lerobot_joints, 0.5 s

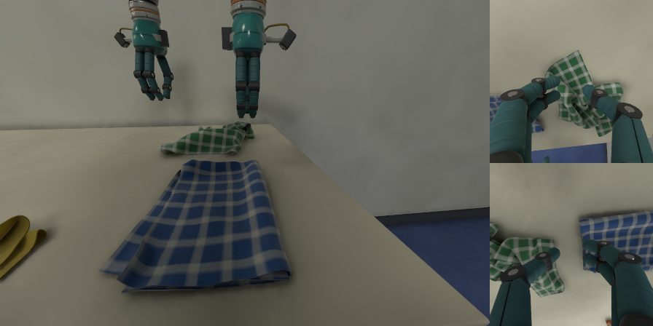R joints 118 36 -81 75 -79 87 64, 552 -4 930, 0 1 -100, -100 0 0, 32, tips 0 -25 146, 12 24 147, -12 24 147. L joints 116 46 -83 46 -79 92 17, 665 224 953, 0 1 -100, 99 -13 0, 31, tips 0 25 146, 12 -24 147, -12 -23 147. Torso joints 414. Base. Head 0 26. Camera 192 0 975, 90 0 -44, 0 -100 0
{"right_j1.pos": 118.1, "right_j2.pos": 35.9, "right_j3.pos": -81.2, "right_j4.pos": 74.7, "right_j5.pos": -79.5, "right_j6.pos": 87.1, "right_j7.pos": 63.8, "right_grip.pos": 25, "right_thumb_x.pos": 0.0, "right_thumb_y.pos": -24.9, "right_thumb_z.pos": 145.8, "right_index_x.pos": 11.5, "right_index_y.pos": 23.9, "right_index_z.pos": 146.8, "right_middle_x.pos": -11.5, "right_middle_y.pos": 24.1, "right_middle_z.pos": 147.0, "left_j1.pos": 115.6, "left_j2.pos": 46.4, "left_j3.pos": -83.2, "left_j4.pos": 46.4, "left_j5.pos": -79.2, "left_j6.pos": 92.4, "left_j7.pos": 17.3, "left_grip.pos": 25, "left_thumb_x.pos": 0.0, "left_thumb_y.pos": 24.9, "left_thumb_z.pos": 145.9, "left_index_x.pos": 11.5, "left_index_y.pos": -23.8, "left_index_z.pos": 146.5, "left_middle_x.pos": -11.5, "left_middle_y.pos": -23.4, "left_middle_z.pos": 146.9, "t1.pos": 413.8, "forward.pos": 0.0, "left.pos": 0.0, "turn_left.pos": 0.0, "pan.pos": 0.0, "tilt.pos": 25.8}

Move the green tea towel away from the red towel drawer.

{"right_j1.pos": 118.1, "right_j2.pos": 35.9, "right_j3.pos": -81.2, "right_j4.pos": 74.8, "right_j5.pos": -79.5, "right_j6.pos": 87.1, "right_j7.pos": 63.8, "right_grip.pos": 25, "right_thumb_x.pos": 0.0, "right_thumb_y.pos": -24.6, "right_thumb_z.pos": 145.3, "right_index_x.pos": 11.5, "right_index_y.pos": 24.0, "right_index_z.pos": 146.7, "right_middle_x.pos": -11.5, "right_middle_y.pos": 24.2, "right_middle_z.pos": 147.0, "left_j1.pos": 116.5, "left_j2.pos": 42.4, "left_j3.pos": -82.9, "left_j4.pos": 45.5, "left_j5.pos": -79.4, "left_j6.pos": 92.4, "left_j7.pos": 16.5, "left_grip.pos": 25, "left_thumb_x.pos": 0.0, "left_thumb_y.pos": 25.0, "left_thumb_z.pos": 145.8, "left_index_x.pos": 11.5, "left_index_y.pos": -23.9, "left_index_z.pos": 146.4, "left_middle_x.pos": -11.5, "left_middle_y.pos": -23.5, "left_middle_z.pos": 146.9, "t1.pos": 413.8, "forward.pos": 11.8, "left.pos": -4.1, "turn_left.pos": 3.7, "pan.pos": 0.0, "tilt.pos": 25.8}
